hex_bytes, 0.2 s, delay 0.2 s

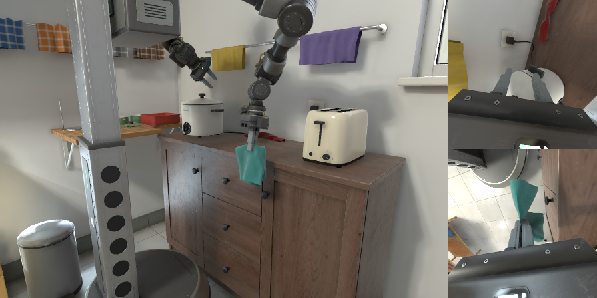R 100 219 961, -12 98 -12, 71 17 68, 3. L -61 -27 1412, 56 62 55, -45 78 -43, 43. Base. Camera 1080, 0 23 97, 100 1 0

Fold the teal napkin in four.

800800800800800800F7284C84180C7DF8517C79D0800800800
